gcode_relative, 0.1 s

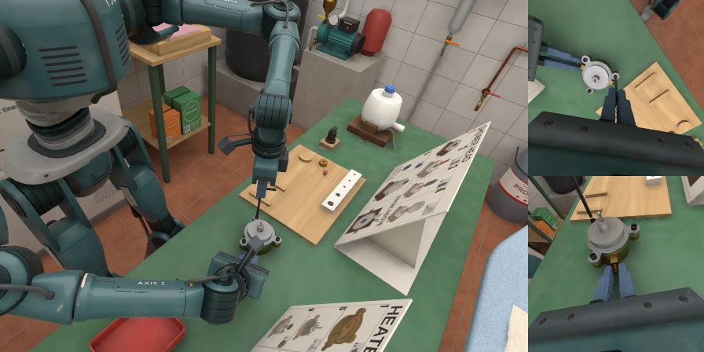R 496 -10 18, -10 79 -60, 99 13 0, 11. L 458 90 134, 1 1 -100, -40 92 1, 4. Base. Camera 640 -383 652, -26 68 -68, 88 46 12

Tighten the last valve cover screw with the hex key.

T1 G91 G1 X0.0 Y0.0 Z0.0 A0.0 B0.0 C0.0 S0.0
T2 G91 G1 X0.0 Y0.0 Z0.0 A-0.2 B-0.1 C12.5 S0.0
